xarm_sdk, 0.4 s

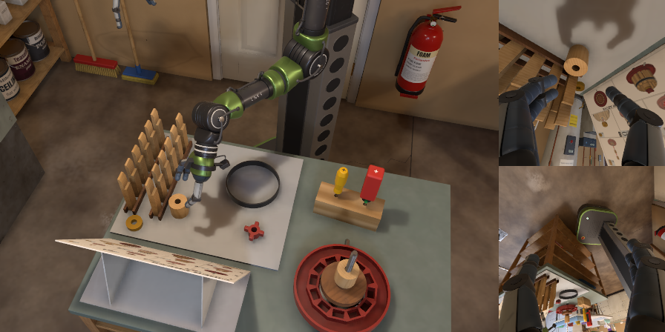R 389 -379 231, -19 25 -95, -96 -27 12, 126, tips 0 -75 146, 12 74 147, -12 74 147. L 560 317 140, 41 -17 -90, 27 96 -6, 72, tips 0 45 146, 12 -44 147, -12 -43 147. Base. Camera 802 1046 1233, -32 -51 -80, -85 52 0
right.set_servo_cartesian([388.8, -379.2, 230.5, 172.8, 16.7, -76.4])
right.set_gripper_position(850)
right.move_thumb(0.0, -74.9, 145.6)
right.move_index(11.5, 73.7, 146.7)
right.move_middle(-11.5, 73.7, 146.7)
left.set_servo_cartesian([559.9, 317.0, 139.8, -176.3, 26.2, 166.2])
left.set_gripper_position(483)
left.move_thumb(0.0, 45.0, 145.6)
left.move_index(11.5, -44.0, 146.5)
left.move_middle(-11.5, -43.4, 146.6)
base.move(0.0, 0.0, 0.0)

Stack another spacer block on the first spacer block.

right.set_servo_cartesian([388.6, -379.0, 230.6, 172.8, 16.8, -76.4])
right.move_index(11.5, 73.6, 146.8)
left.set_servo_cartesian([578.2, 290.3, 94.7, -176.2, 26.7, 162.2])
left.set_gripper_position(485)
left.move_thumb(0.0, 45.4, 145.9)
left.move_index(11.5, -44.2, 146.7)
left.move_middle(-11.5, -44.1, 146.6)
base.move(0.0, 0.1, 0.0)
